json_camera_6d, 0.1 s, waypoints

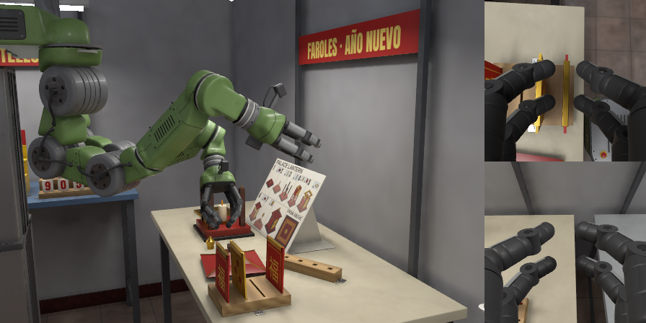R 141 -26 991, 82 43 38, 35 15 -92, 18, tips 18 -17 147, 18 17 146, -18 17 146, -18 -17 147. L -48 155 1186, 17 89 -41, -94 3 -33, 18, tips 18 17 147, 18 -17 147, -18 -17 146, -18 17 147. Base. Camera 576, -2 -99 -17
{"right": {"position": [0.141, -0.026, 0.991], "rotation": [0.457, -0.889, 0.025, 0.350, 0.154, -0.924], "gripper": 0.018, "thumb": [0.018, -0.017, 0.147], "index": [0.018, 0.017, 0.146], "middle": [-0.018, 0.017, 0.146], "ring": [-0.018, -0.017, 0.147]}, "left": {"position": [-0.048, 0.155, 1.186], "rotation": [0.281, -0.446, -0.850, -0.944, 0.032, -0.329], "gripper": 0.018, "thumb": [0.018, 0.017, 0.147], "index": [0.018, -0.017, 0.147], "middle": [-0.018, -0.017, 0.146], "ring": [-0.018, 0.017, 0.147]}, "base": [0.000, 0.000, 0.000]}

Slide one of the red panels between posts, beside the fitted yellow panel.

{"right": {"position": [0.140, -0.026, 0.992], "rotation": [0.458, -0.888, 0.029, 0.349, 0.150, -0.925], "gripper": 0.017, "thumb": [0.018, -0.017, 0.147], "index": [0.018, 0.017, 0.146], "middle": [-0.018, 0.017, 0.146], "ring": [-0.018, -0.017, 0.147]}, "left": {"position": [-0.048, 0.161, 1.184], "rotation": [0.281, -0.449, -0.848, -0.943, 0.032, -0.330], "gripper": 0.018, "thumb": [0.018, 0.017, 0.147], "index": [0.018, -0.017, 0.147], "middle": [-0.018, -0.017, 0.147], "ring": [-0.018, 0.017, 0.147]}, "base": [0.000, 0.000, 0.000]}
